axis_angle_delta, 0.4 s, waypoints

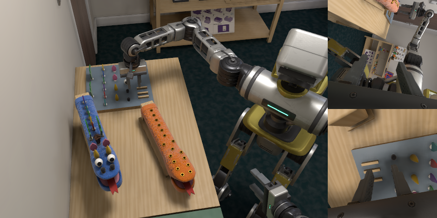R 200 -587 123, 0 0 -100, 78 -63 0, 34. L 328 57 203, -44 -84 -31, -15 -27 95, 56. Base. Camera 887 134 1107, -51 -41 -76, -63 78 1

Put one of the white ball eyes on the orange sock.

right position: -5.3 -10.8 -3.8; rotation: -0.13 0.05 -0.99 2.3
left position: 0.1 0.0 0.0; rotation: -0.33 0.73 -0.59 0.1
base: 0.0 0.0 0.0
